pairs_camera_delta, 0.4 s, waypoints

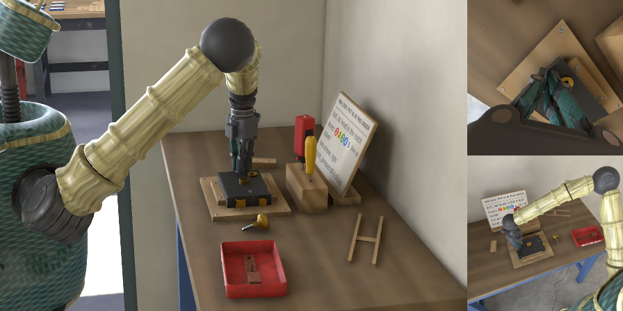R 24 26 2110, 0 93 36, 64 28 -72, 8. Base. Camera 852, 0 -93 -36

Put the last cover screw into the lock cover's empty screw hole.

position x=+3 y=+2 z=+2 rotation rx=+0.0 ry=+0.0 rz=-0.1 grip=-8
